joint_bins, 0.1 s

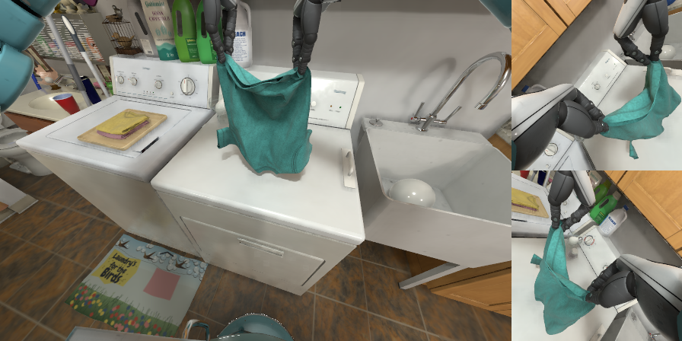R joints 118 18 -70 80 77 -95 47, 547 -52 1258, 0 0 -100, 97 24 0, 0, tips 16 38 125, 21 51 126, 8 52 126. L joints 119 24 -73 69 89 -86 18, 586 112 1265, 0 0 -100, -87 49 0, 0, tips 17 -37 125, 22 -52 126, 6 -43 123. Torso joints 300. Base. Camera 151 7 1356, 69 6 -72, 8 -100 0

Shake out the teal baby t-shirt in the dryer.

130 127 130 122 130 127 122 0 128 128 128 128 128 128 128 128 128 130 126 129 123 129 126 126 0 128 128 128 128 128 128 128 128 128 128 128 128 128
